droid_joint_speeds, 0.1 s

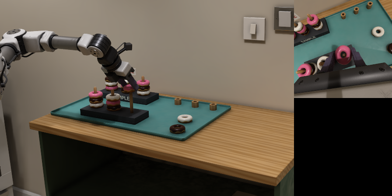R joints -54 100 84 124 116 83 -82, 766 -41 136, 61 10 -79, 17 -99 0, 47. Torso joints 600. Camera -260 -1463 624, 59 76 -29, 78 -62 -5

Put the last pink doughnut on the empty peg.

[0.02, -0.13, 0.24, 0.04, 0.25, -0.09, -0.10, 0.58, 0.000]
